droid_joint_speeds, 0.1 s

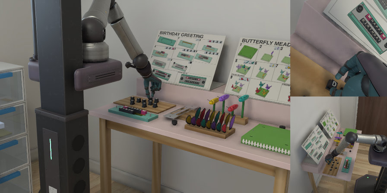R joints -33 69 -28 95 -26 -18 58, 610 103 42, 1 0 -100, 100 1 1, 9, tips 15 30 124, 15 64 126, 7 43 74, -10 41 66, -21 39 59. Torso joints 769. Base. Camera -1005 -1055 589, 77 57 -27, 60 -80 2

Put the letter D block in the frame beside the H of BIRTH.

[-0.01, 0.05, -0.01, -0.02, 0.04, -0.02, -0.01, 0.99, 0.000, 0.000, 0.000, 0.000, 0.000, 0.000, 0.000, 0.000, 0.000, 0.000, 0.000, 0.000, 0.000, 0.000, 0.000, 0.000, 0.000, 0.000, 0.00]
